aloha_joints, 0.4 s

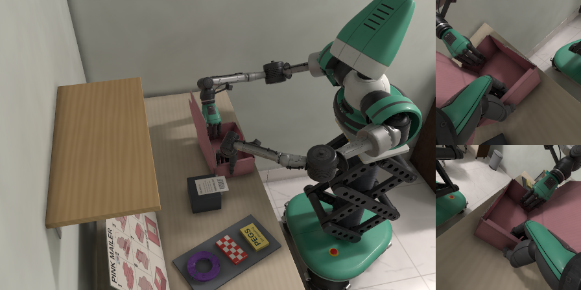R joints 66 33 -42 61 87 -91 -79, 588 -213 36, 1 -2 -100, -7 100 -2, 4, tips 16 41 121, 20 59 124, 4 61 123, -13 61 122, -28 62 109. L joints 91 20 -89 63 106 -69 -58, 574 23 39, 1 18 -98, 11 98 18, 3, tips 16 -37 124, 22 -56 124, 5 -54 122, -12 -58 120, -27 -55 109. Torso joints 199. Base. Camera 885 1206 1285, -16 -72 -67, -98 21 0
[1.591, 0.343, -1.559, 1.096, 1.858, -1.206, -1.015, 0.04, 0.016, -0.037, 0.124, 0.022, -0.056, 0.124, 0.005, -0.054, 0.122, -0.012, -0.058, 0.120, -0.027, -0.055, 0.109, 1.158, 0.576, -0.732, 1.060, 1.527, -1.584, -1.372, 0.04, 0.016, 0.041, 0.121, 0.020, 0.059, 0.124, 0.004, 0.061, 0.123, -0.013, 0.061, 0.122, -0.028, 0.062, 0.109, 0.199, 0.000, 0.000, 0.000]

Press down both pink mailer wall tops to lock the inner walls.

[1.588, 0.336, -1.559, 1.087, 1.860, -1.206, -1.024, 0.00, 0.011, -0.067, 0.108, 0.020, -0.041, 0.117, 0.005, -0.049, 0.120, -0.012, -0.058, 0.120, -0.027, -0.055, 0.109, 1.161, 0.577, -0.725, 1.063, 1.533, -1.587, -1.369, 0.00, 0.019, 0.064, 0.111, 0.020, 0.042, 0.117, 0.004, 0.053, 0.121, -0.012, 0.055, 0.120, -0.028, 0.059, 0.109, 0.199, 0.000, 0.000, 0.000]
